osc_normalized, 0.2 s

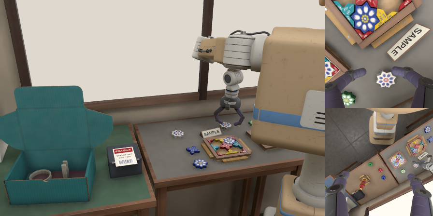R 344 -53 512, 0 0 -100, 0 100 0, 126, tips 0 -74 146, 0 74 147. L 417 346 45, 0 -1 -100, -3 100 -1, 50, tips 0 34 132, 0 -33 132. Base. Camera -889 173 732, 84 33 -43, 37 -93 1

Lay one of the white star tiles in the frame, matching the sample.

[0.000, 0.000, 0.000, 0.000, 0.000, 0.000, -1.00, 0.000, 0.000, 0.000, 0.000, 0.000, 0.000, 0.219, 0.057, -0.013, -0.002, 0.001, -0.104, 0.20, 0.000, 0.000, 0.000, 0.000, 0.000, 0.000, 0.000, 0.000, 0.000]
